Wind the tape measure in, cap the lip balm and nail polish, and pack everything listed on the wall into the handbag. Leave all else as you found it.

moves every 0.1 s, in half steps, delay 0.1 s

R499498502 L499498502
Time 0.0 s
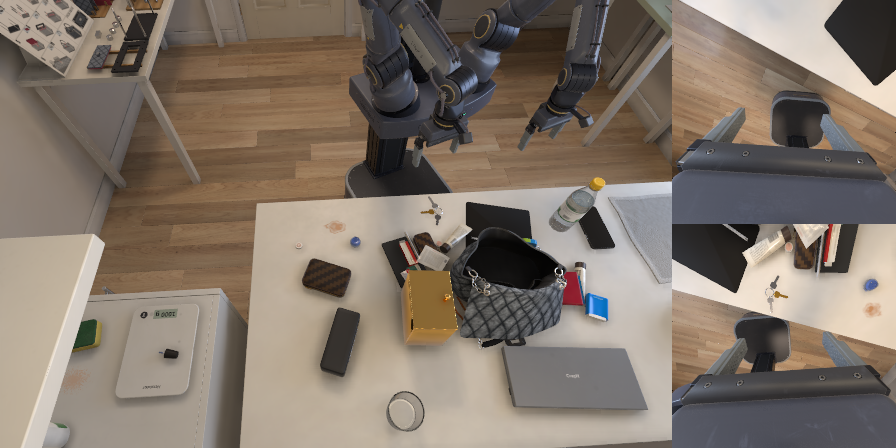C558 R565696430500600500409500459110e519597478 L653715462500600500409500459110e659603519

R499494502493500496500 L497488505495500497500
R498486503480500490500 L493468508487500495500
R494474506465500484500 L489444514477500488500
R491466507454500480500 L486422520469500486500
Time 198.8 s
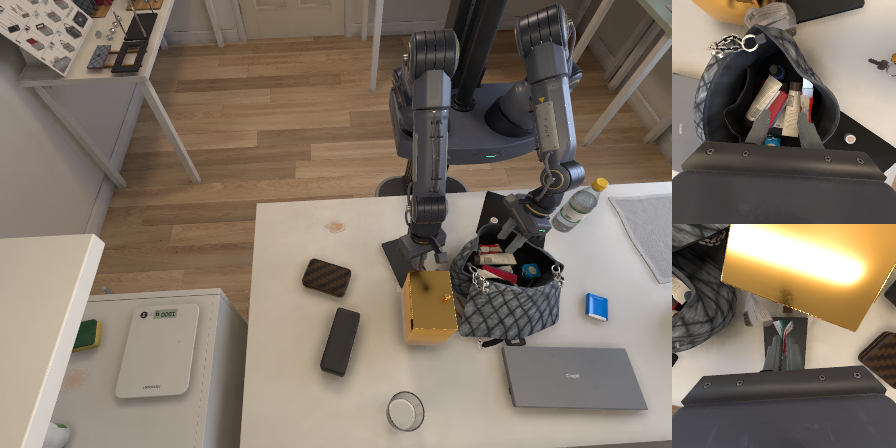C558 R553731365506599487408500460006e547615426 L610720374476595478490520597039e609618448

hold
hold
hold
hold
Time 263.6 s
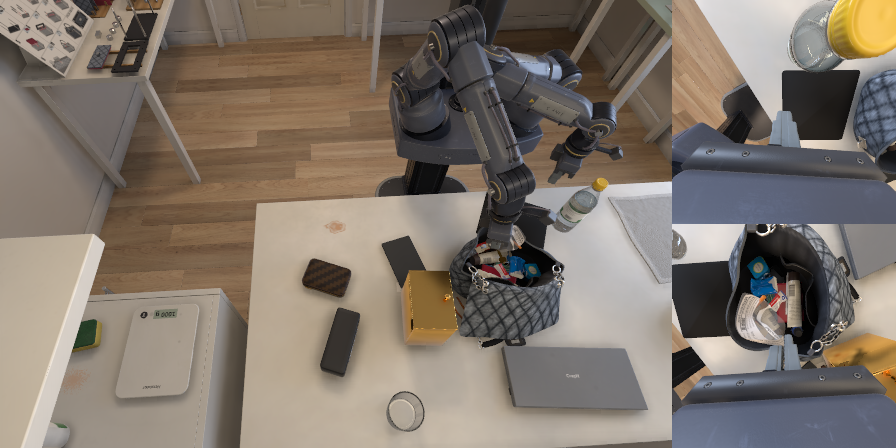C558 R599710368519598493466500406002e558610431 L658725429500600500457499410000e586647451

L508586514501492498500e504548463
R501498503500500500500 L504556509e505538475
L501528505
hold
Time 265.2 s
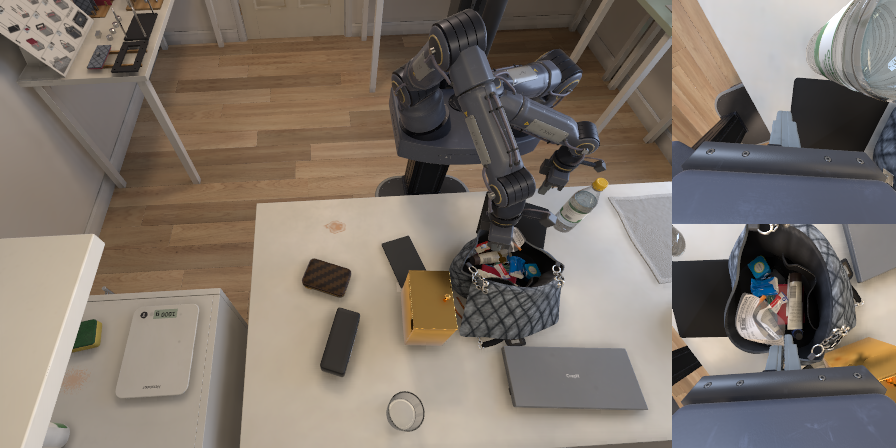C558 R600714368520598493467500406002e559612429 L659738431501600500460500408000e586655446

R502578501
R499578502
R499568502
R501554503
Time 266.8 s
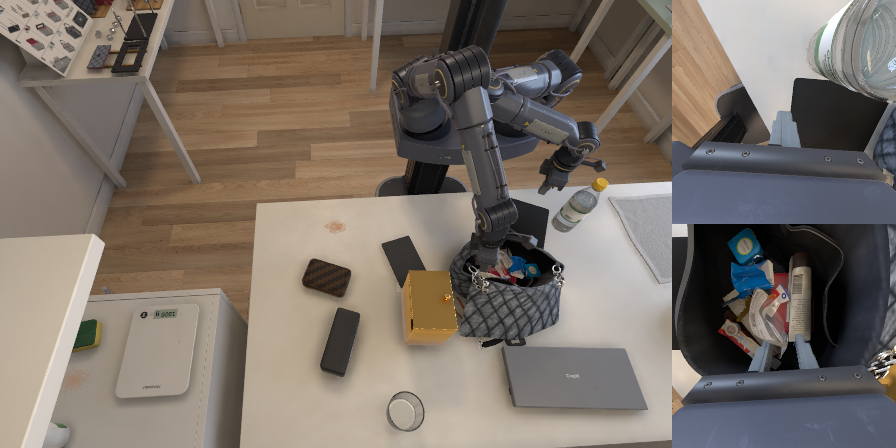C558 R600736367520598493467500406032e562622420 L659738431500600500460500408000e586655446

hold
hold
hold
hold
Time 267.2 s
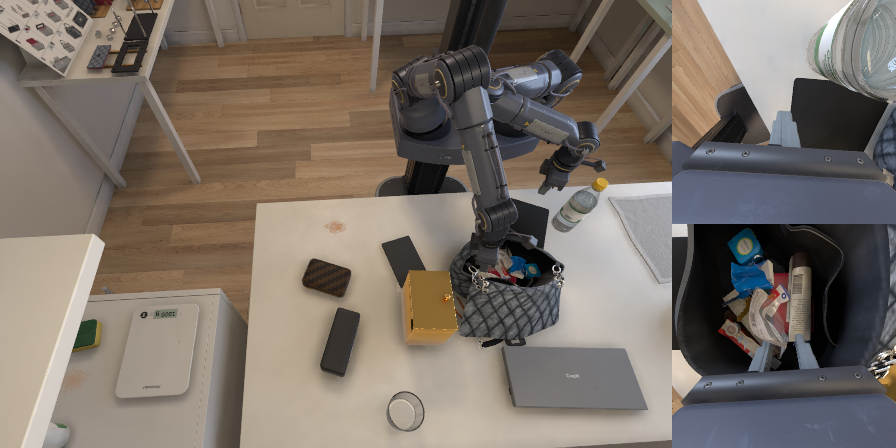C558 R600736367520598493467500406032e562622420 L659738431500600500460500408000e586655446

hold
hold
hold
hold
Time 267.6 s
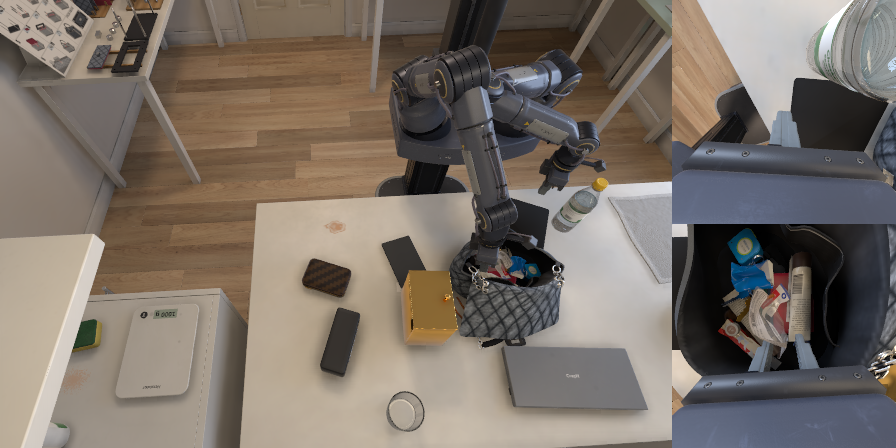C558 R600736367520598493467500406032e562622420 L659738431500600500460500408000e586655446

hold
hold
hold
hold
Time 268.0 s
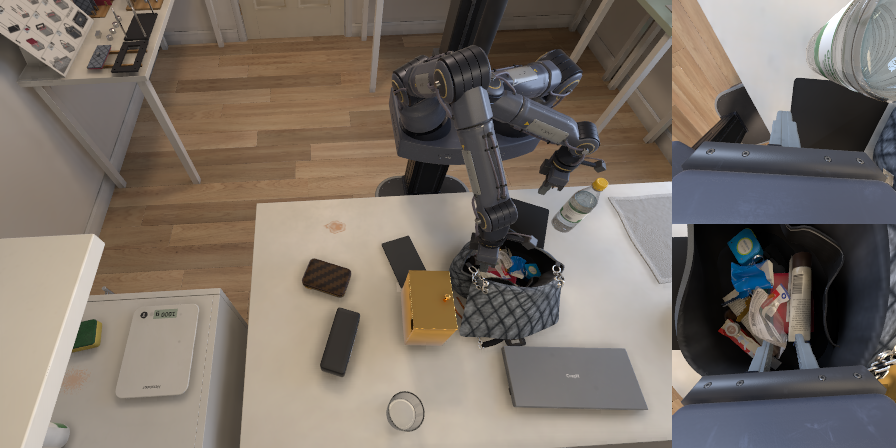C558 R600736367520598493467500406032e562622420 L659738431500600500460500408000e586655446

hold
hold
hold
hold
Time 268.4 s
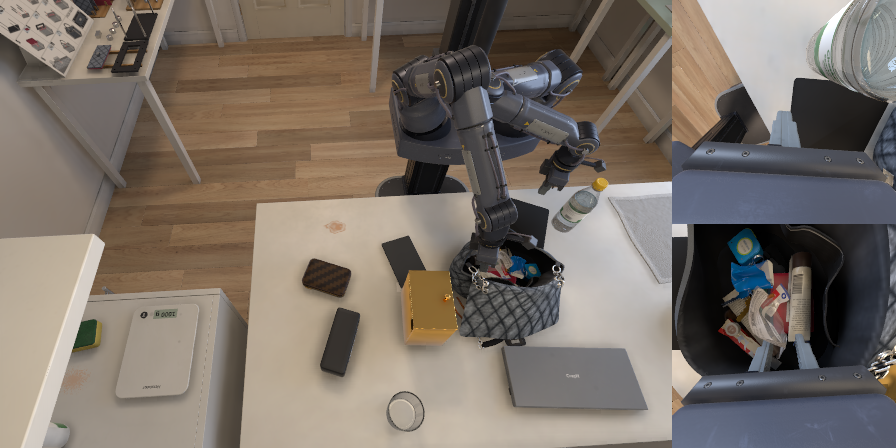C558 R600736367520598493467500406032e562622420 L659738431500600500460500408000e586655446

hold
hold
hold
hold
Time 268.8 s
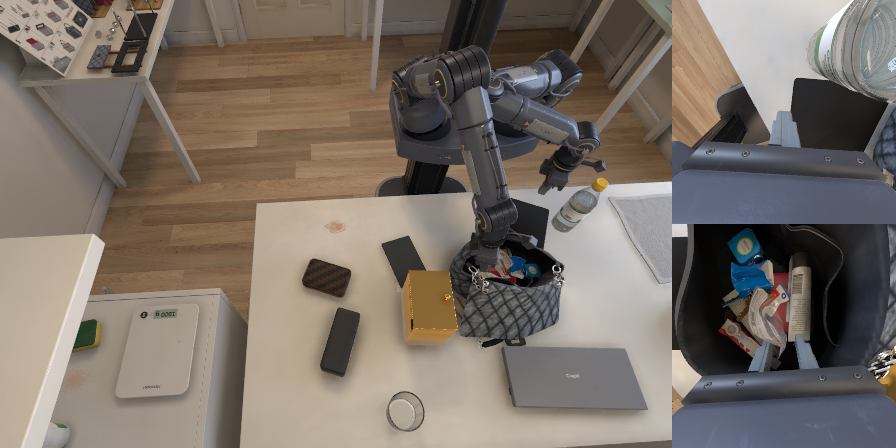C558 R600736367520598493467500406032e562622420 L659738431500600500460500408000e586655446

hold
hold
hold
hold
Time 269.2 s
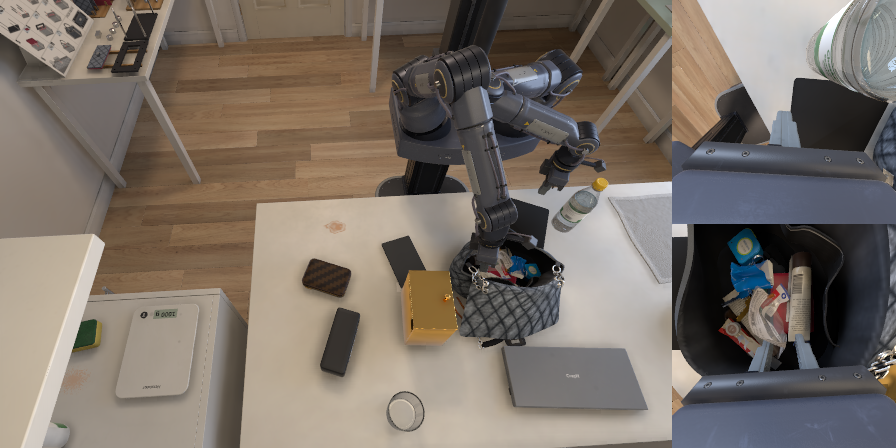C558 R600736367520598493467500406032e562622420 L659738431500600500460500408000e586655446

hold
hold
hold
hold
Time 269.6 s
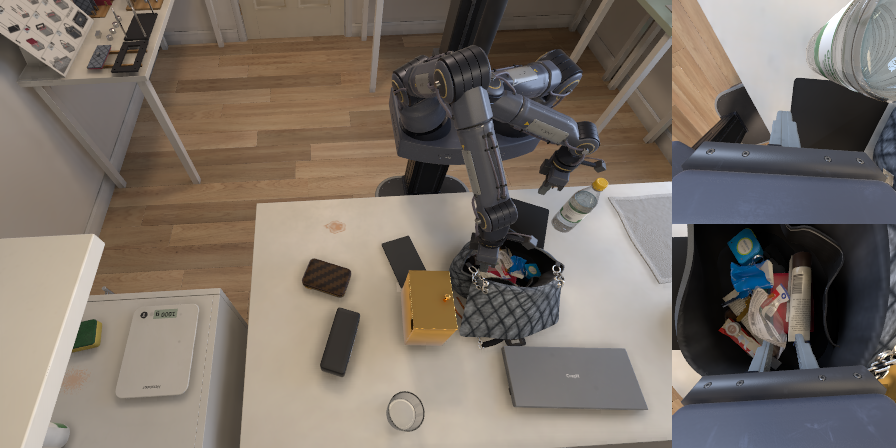C558 R600736367520598493467500406032e562622420 L659738431500600500460500408000e586655446

hold
hold
hold
hold
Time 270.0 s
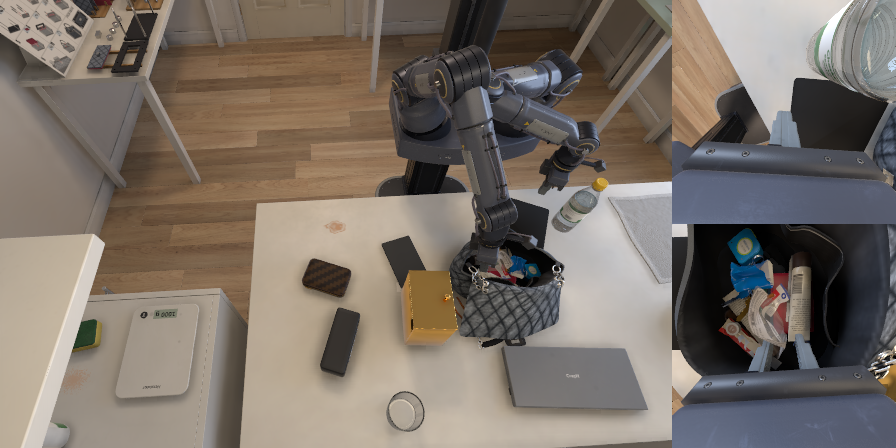C558 R600736367520598493467500406032e562622420 L659738431500600500460500408000e586655446

hold
hold
hold
hold
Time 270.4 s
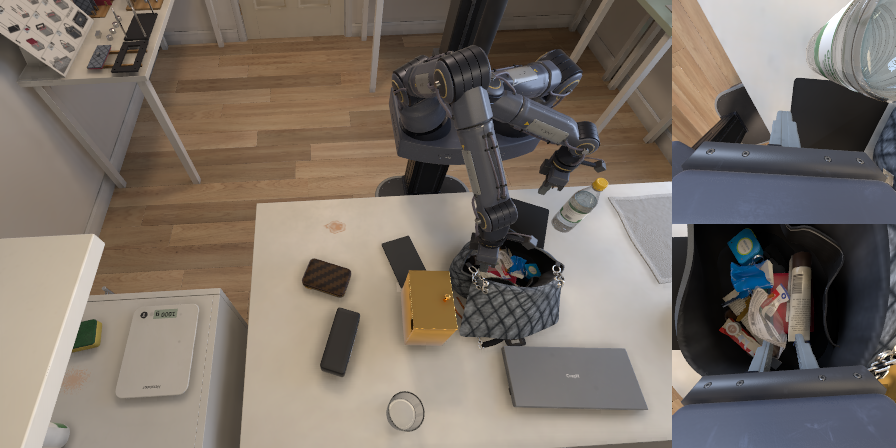C558 R600736367520598493467500406032e562622420 L659738431500600500460500408000e586655446

hold
hold
hold
R500472500 L502518501
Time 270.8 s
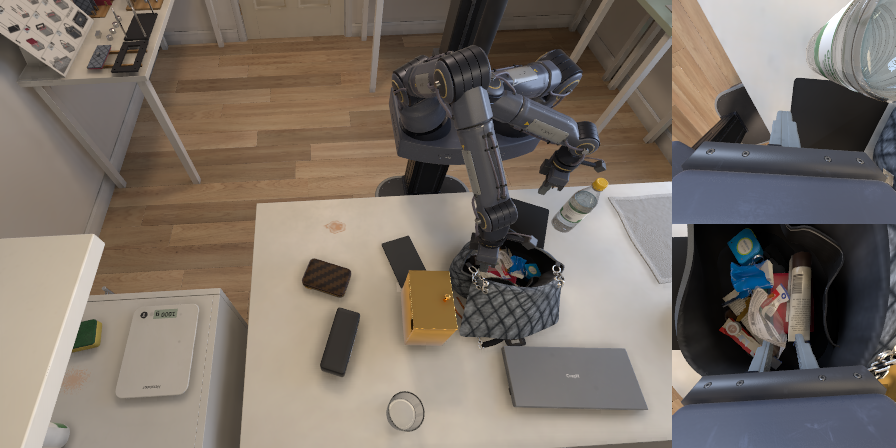C558 R600736367520598493467500406032e562622420 L659738431500600500460500408000e586655446

R499444502 L502536501
R498412503 L501542503
R496398507500502500500 L501538503
R497426505 L499524502e519486483
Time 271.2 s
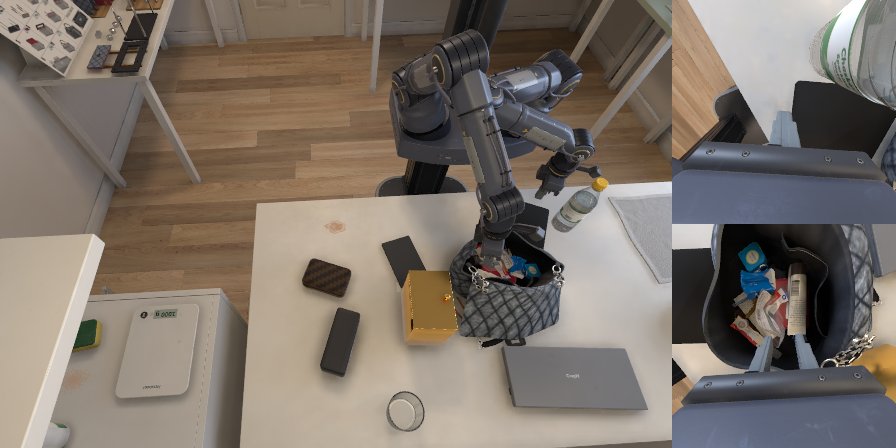C558 R600719368520598493466500406032e559614427 L659746431500600500460500408000e587659443

R498474503 Le534440483
L500500500e542414483
Le551416484
Le556418484
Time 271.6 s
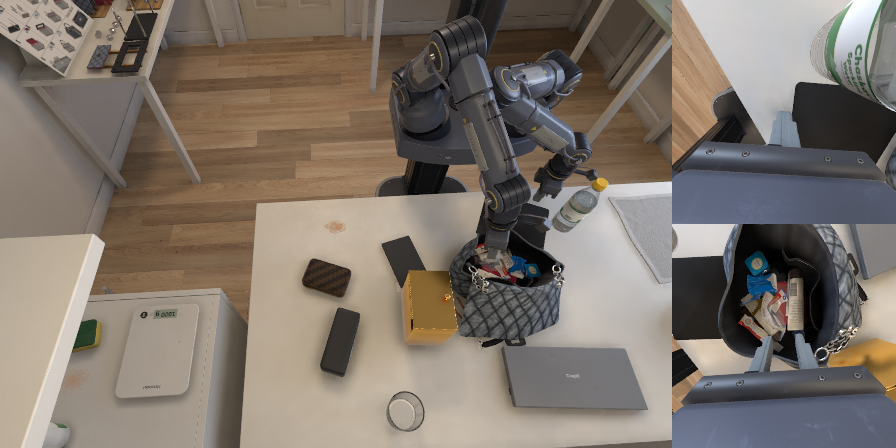C558 R599716368520598493466500406032e559613428 L659748431500600500460500408000e595645439

Le562422486
Le568426487
Le572434489
Le575438491
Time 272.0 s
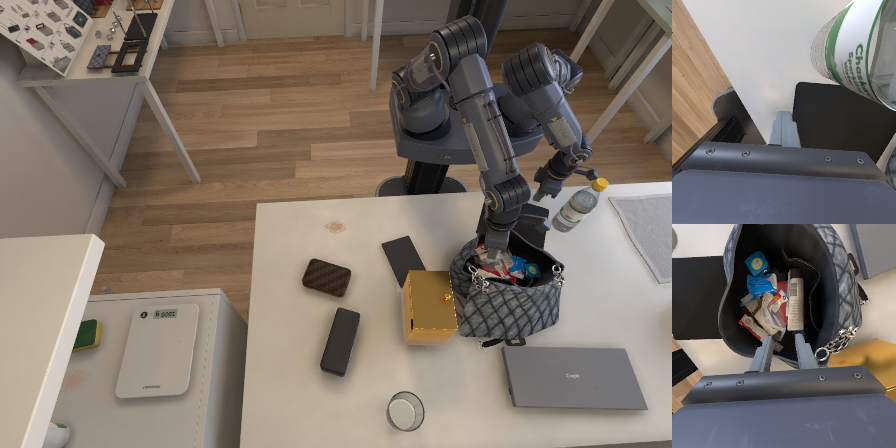C558 R599716368520598493466500406032e559612428 L659747431500600500460500408000e609629436

Le577446492
Le580450494
Le580458494
Le579464496
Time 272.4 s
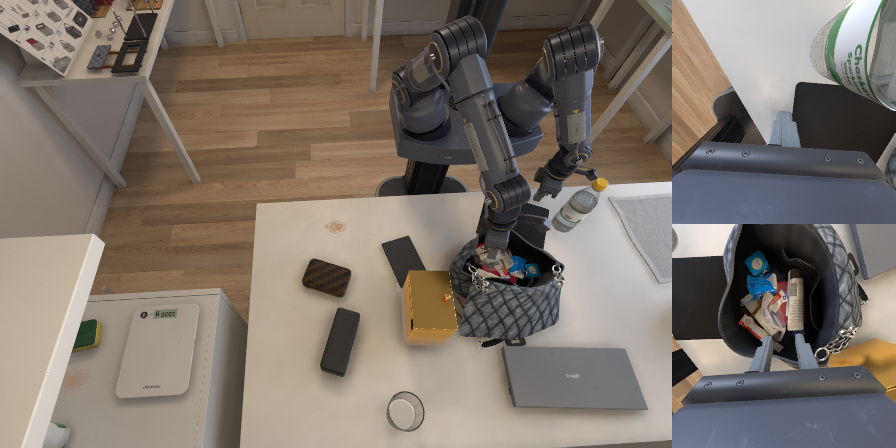C558 R599716368520598493466500406032e559613428 L659747431500600500460500408000e625618435

Le576470497
Le573476499
R499498502499502502528 Le566484499
R477474514502512504500 L499508502e562496490
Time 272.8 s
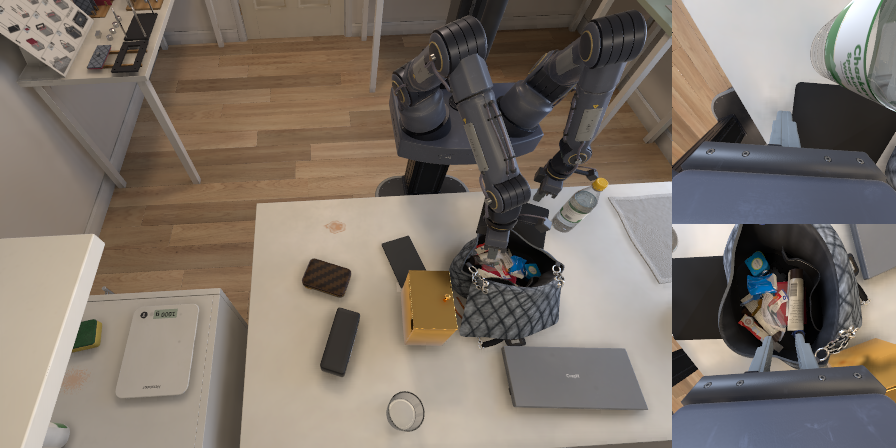C558 R599716368519598493465500406032e559612428 L659747431501600500460500408000e641613434

R448442532503524507500 L499518502e561508480
R419432550504536509500 L501518503e552512480
R404450559507544511500 L500512504e533510487
R394462565510550511500 L491506499
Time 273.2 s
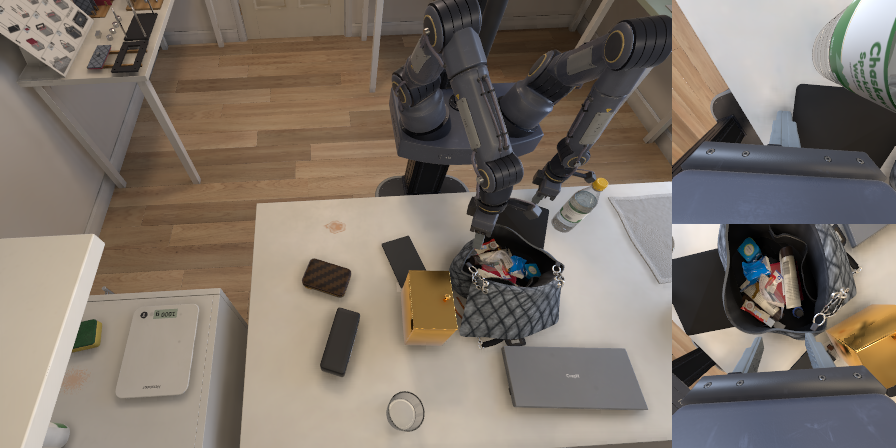C558 R585705377512599492444500417060e554603442 L659751431501600500460500408000e651614431

R394468565510550511500e472466567 L478502494
R395466563510550511500 L468500490
R398466562510548511500 L468500490
R422476549509536508500 L472500493e416514508
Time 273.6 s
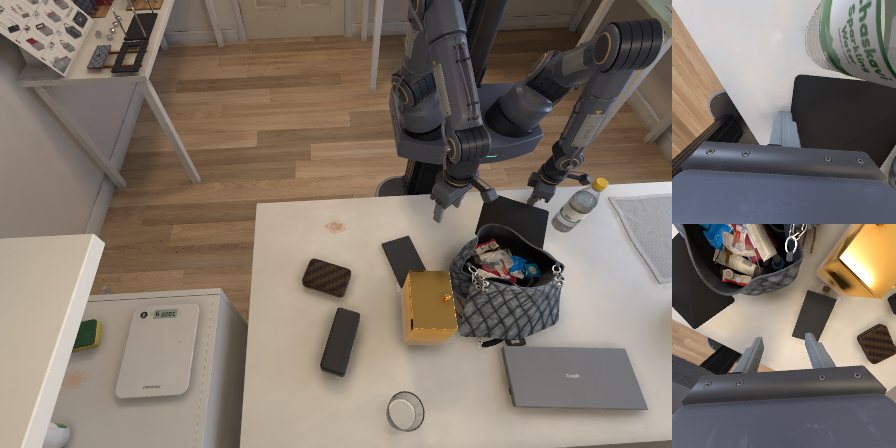C558 R563698390503600497418500442060e546596456 L654751429501600500460500408000e642615432

R450484533507524504500 L476502497502498501500e370532515
R466490522504516505500 L480502495e309568535
R480494514502508504500 L479498488497502501500e379544531
L475496480492504502500e506488510
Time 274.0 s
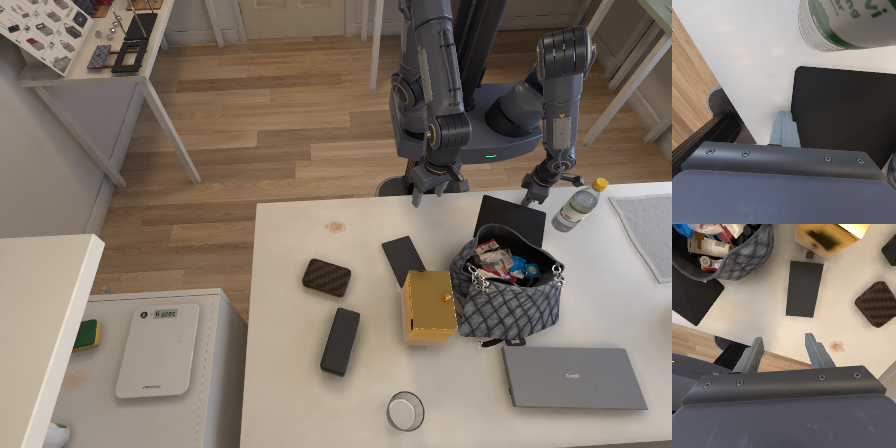C558 R555696395500600500412500453060e543595460 L649751427501600501460501408000e613624437

L481496484e556464496
R503498502500500500500 L494496494e534480497
Le508494498
R499498502
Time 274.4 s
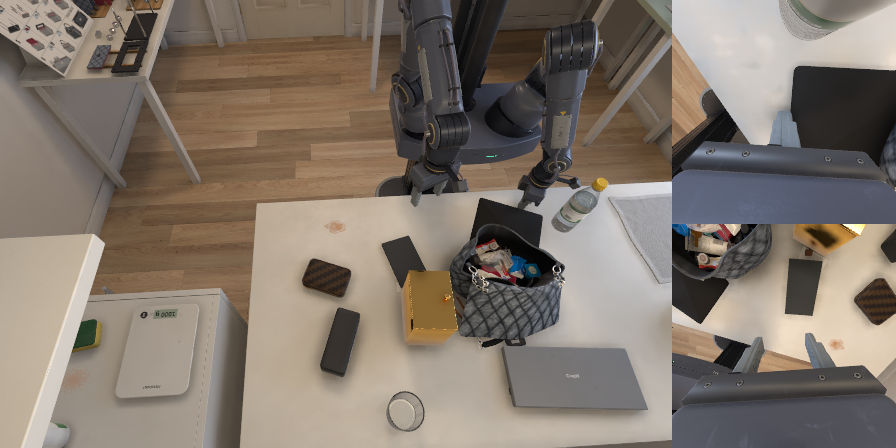C558 R555696395500600500412500453060e543595461 L646751425499600498460498409000e620619437

hold
hold
hold
hold
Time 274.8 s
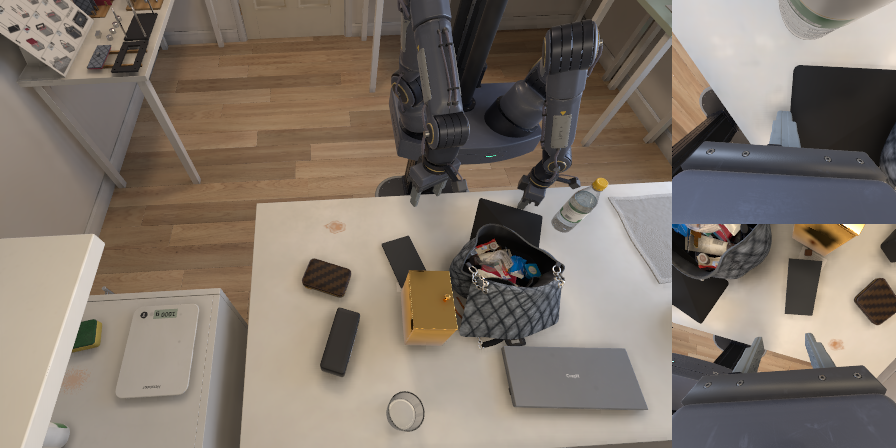C558 R555696395500600500412500453060e543595460 L646751425499600498460498409000e620619437

hold
hold
hold
hold
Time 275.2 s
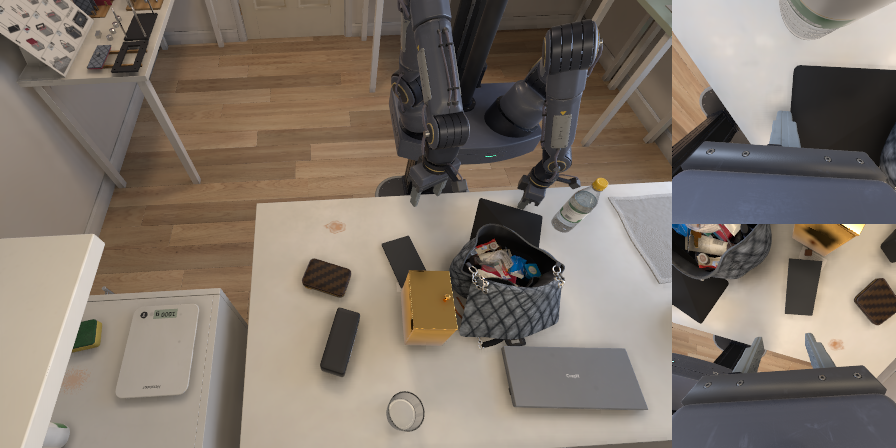C558 R555696395500600500412500453060e543595460 L646751425499600498460498409000e620619437

hold
hold
L502486508499506502500e407538535
L500466507496514502540e387536556
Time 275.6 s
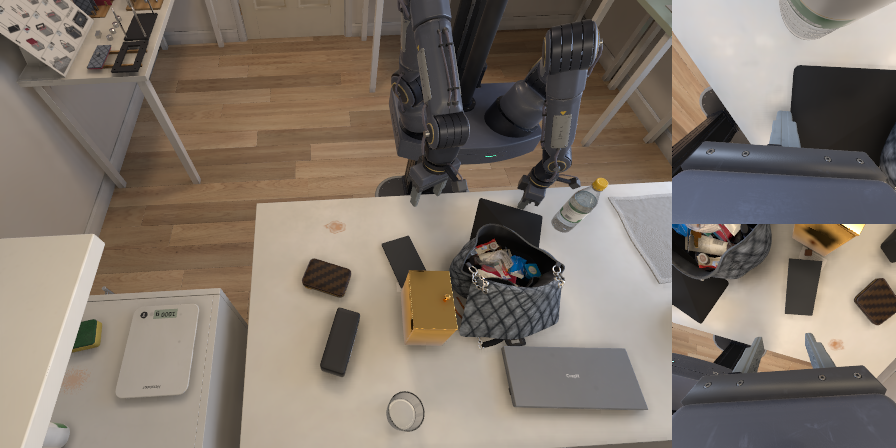C558 R555696395500600500412500453060e543595460 L647750426499600498459498409000e614621439

L496448500491522504540e442496558
L498442496489526507540e512454542
L499440495490532508540e527446544
L497438493493534508540e528448547
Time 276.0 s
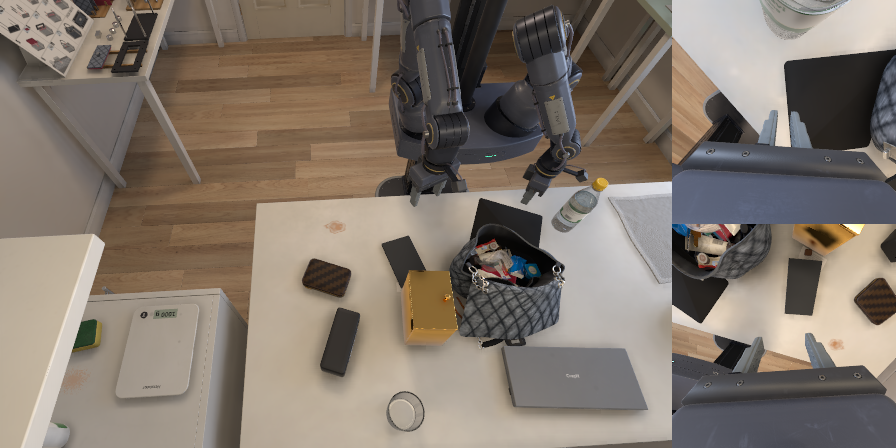C558 R555696395500600500412500453060e543595460 L646738425494599492442490419032e610616450

L496438495493534508528e529452550
L496436495493532508500
L496438495493532508500
L497438493494532506500
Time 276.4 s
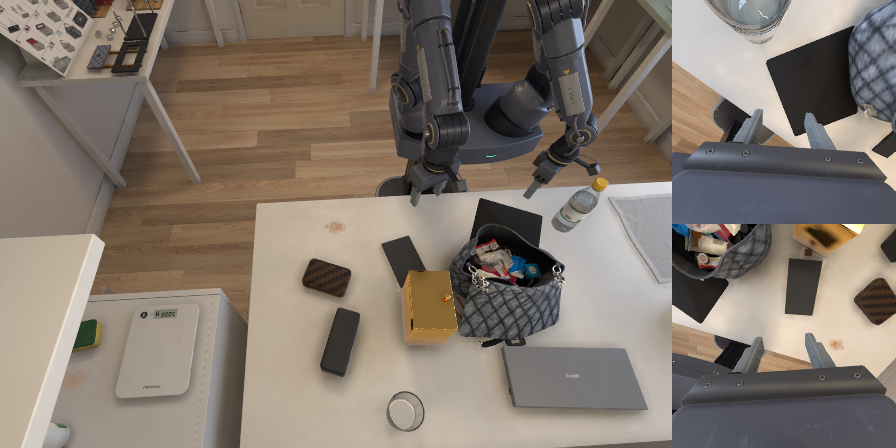C558 R555696395500600500412500453060e543595460 L645725424486598490426483436060e616606461

L497436493494534506500
L497438493494534506500
L496444495494530506500
L498452496496524507500
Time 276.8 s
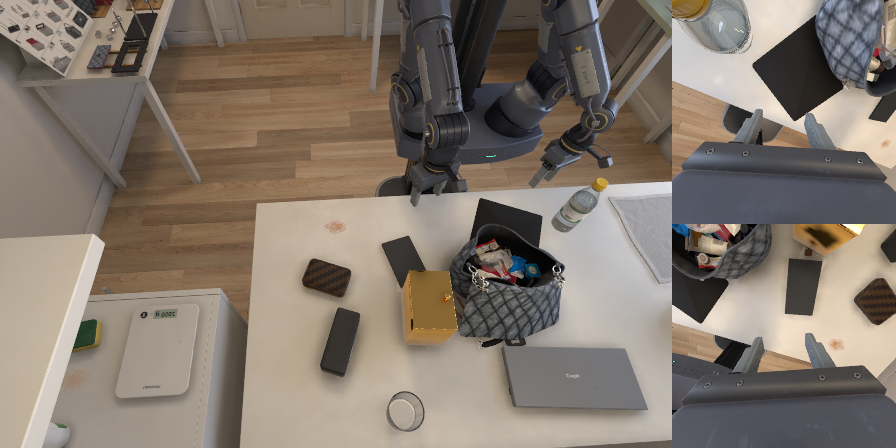C558 R555696395500600500412500453060e543595460 L644712422479597490413477456060e622600471

L498468499497516505500
hold
hold
hold
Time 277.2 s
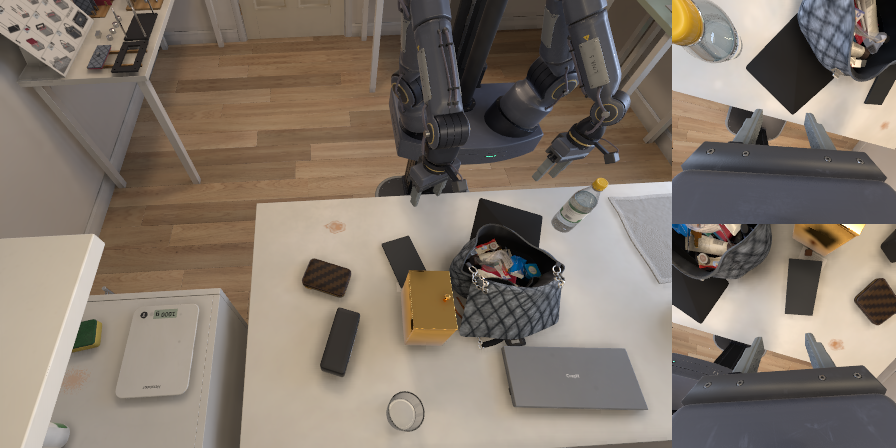C558 R555696395500600500412500453060e543595460 L644708422476597490411474463060e624598474

hold
hold
hold
hold
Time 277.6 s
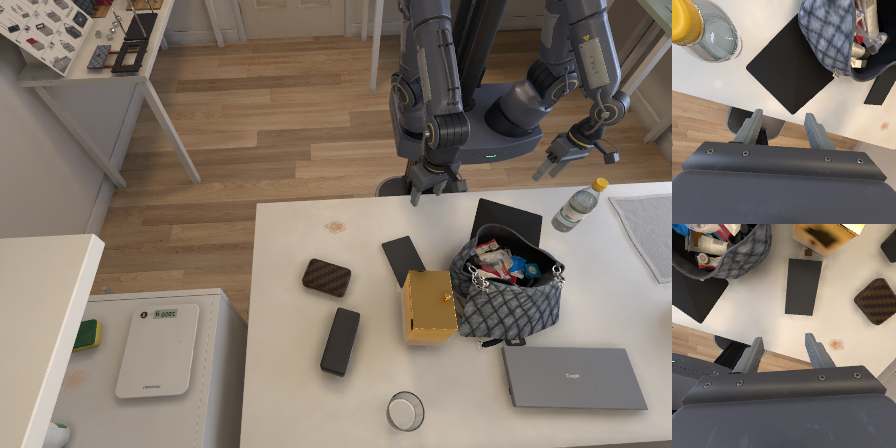C558 R555696395500600500412500453060e543595460 L644708422476597490411474463060e624598474

hold
hold
hold
hold
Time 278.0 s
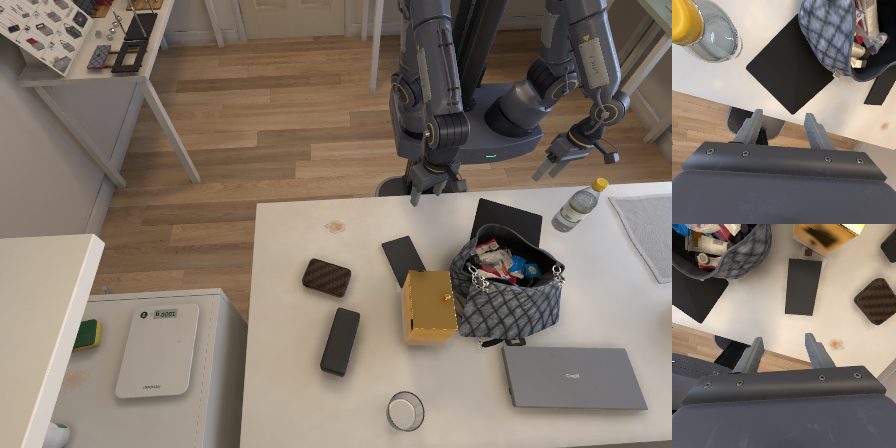C558 R555696395500600500412500453060e543595460 L644708422476597490411474462060e624598474

hold
hold
hold
hold
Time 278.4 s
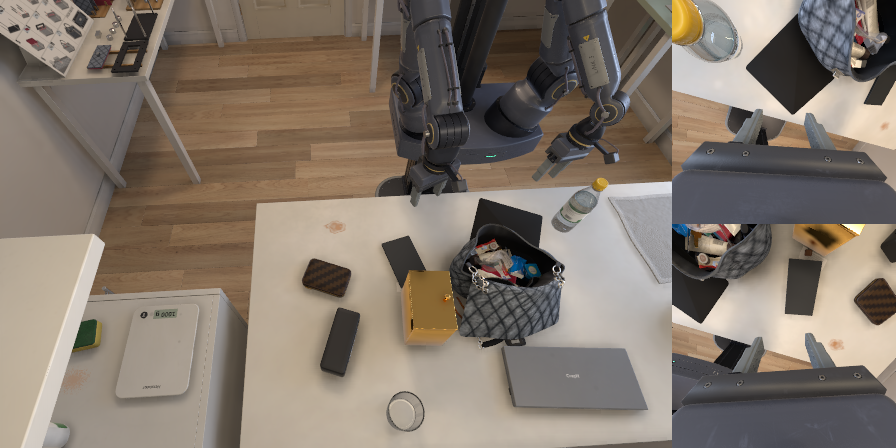C558 R555696395500600500412500453060e543595460 L644708422476597490411474462060e624598474

hold
hold
hold
hold
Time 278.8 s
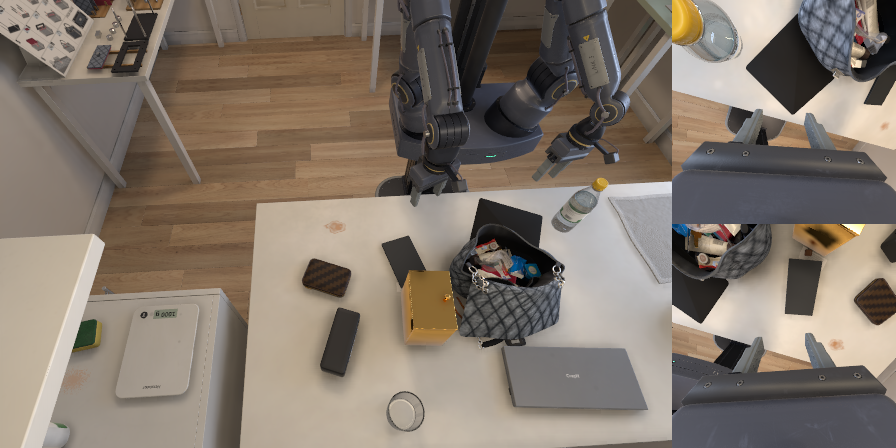C558 R555696395500600500412500453060e543595460 L644708422476597490411474462060e624598474

done
